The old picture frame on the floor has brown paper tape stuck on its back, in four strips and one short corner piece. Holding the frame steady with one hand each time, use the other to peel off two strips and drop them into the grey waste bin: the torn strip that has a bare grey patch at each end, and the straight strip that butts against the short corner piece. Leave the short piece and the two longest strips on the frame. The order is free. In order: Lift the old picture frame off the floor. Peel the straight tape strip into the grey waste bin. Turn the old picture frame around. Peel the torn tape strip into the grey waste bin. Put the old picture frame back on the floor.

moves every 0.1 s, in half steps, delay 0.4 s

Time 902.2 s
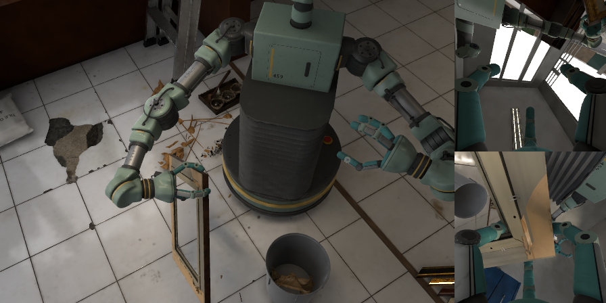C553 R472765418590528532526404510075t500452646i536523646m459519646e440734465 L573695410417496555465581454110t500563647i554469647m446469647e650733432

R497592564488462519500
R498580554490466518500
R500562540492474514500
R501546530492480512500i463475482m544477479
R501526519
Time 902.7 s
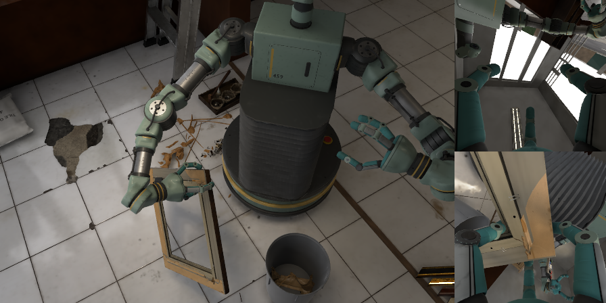C553 R471786433574540554531408525075t500452646i536523646m459520646e439739467 L573695410417496555465581454110t500563647i554469647m446469647e650733432

hold
hold
hold
hold
hold
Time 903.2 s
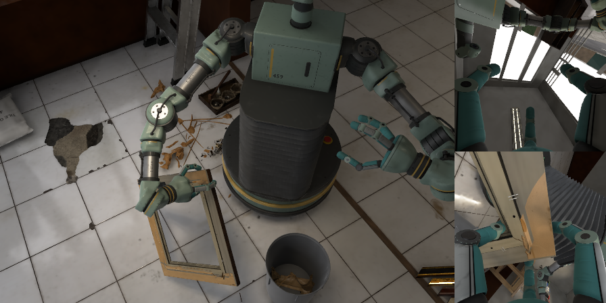C553 R471796439564545562532411532075t500452646i537522646m460520646e440742468 L573695410417496555465581454110t500563647i554469647m446469647e650733432

hold
R499496498
hold
Ri463475481m542477479
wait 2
R505514504494496505500
R507534511492494506500
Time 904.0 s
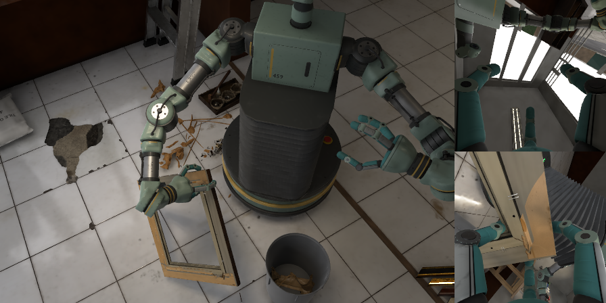C553 R471796439564546562532411532075t500451646i537522646m461520646e440742468 L573695410417496555465581454110t500563647i554469647m446469647e650733432

R509550517489490507500
R508554523489490509500
R507554531488488511500i461476481m540476481
R505552539488488511500
R505548554486486511500
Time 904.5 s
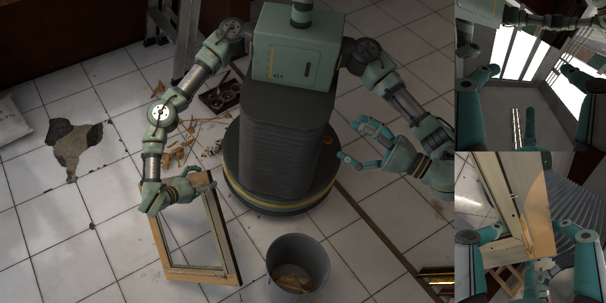C553 R472801440562547563533412534075t500451646i539521646m462521645e441745468 L573695410417496555465581454110t500563647i554469647m446469647e650733432

R505542566486484512500
R502542584483482514500
R500542596481480513500
R493548605481478513500
R486552609479476513500
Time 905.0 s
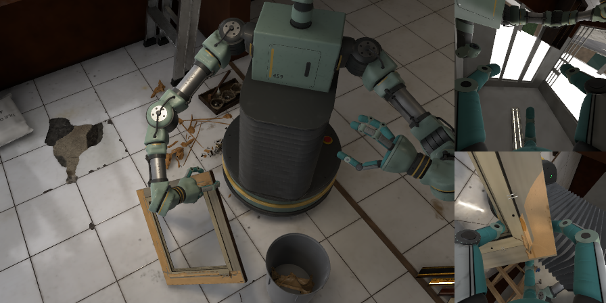C553 R473812449553555565534416543075t500451646i539521646m462520645e437750475 L573695410417496555465581454110t500563647i554469647m446469647e650733432

R476558614479474513500
R465564615478472512500
R456568616478472512500
R451572613476472511500
R446578609474472509500
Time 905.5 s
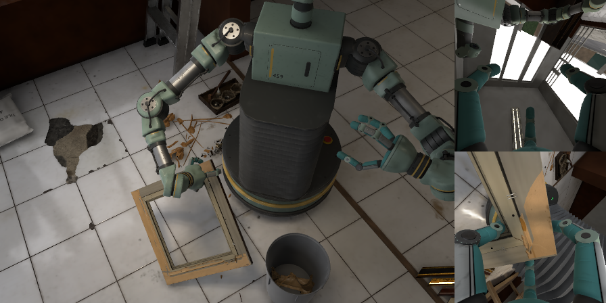C553 R471823469538566565532425557075t500451646i539521646m462521645e426754491 L573695410417496555465581454110t500563647i554469647m446469647e650733432

R445582605474474509500
R442590602472476508500
R440596595472478508500
R442602589470478508500
R443608583469480507500
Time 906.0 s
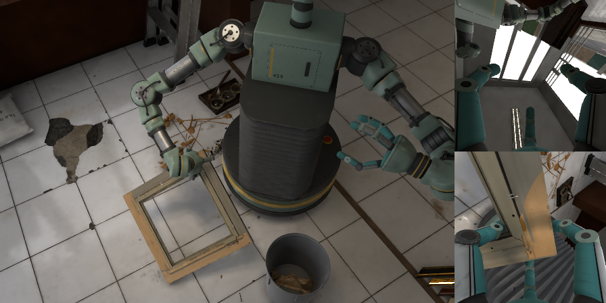C553 R461839491521577560524436573075t500451646i539521646m462520645e419756508 L573695410417496555465581454110t500563647i554469647m446469647e650733431

R448612576469482507500
R453618567469486507500
R462622557467488507500
R470624551467490505500
R476626545467492505500
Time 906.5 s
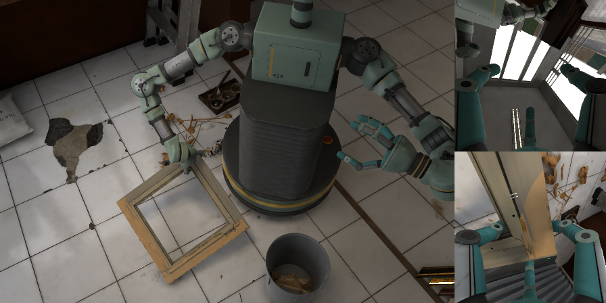C553 R449860509509588547516452586075t500451646i539521646m462521645e417759523 L573695410417496555465581454110t500563647i554469647m446469647e650733431

R482628540467494505500
R490628534467496505500
R495626530467498505500i461475481m539475481
R499618525470500503500
R500608521474500505500
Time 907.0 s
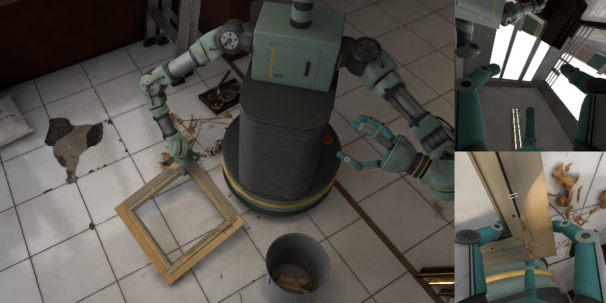C553 R443886518504596529511471595075t500451646i539521646m462521645e423769533 L573695410417496555465581454110t500563647i554469647m446469647e650733431

R501594517476500503500
R502584513479500502500
R501570511482500503500
R500560506484500504500
R499546504487500502500
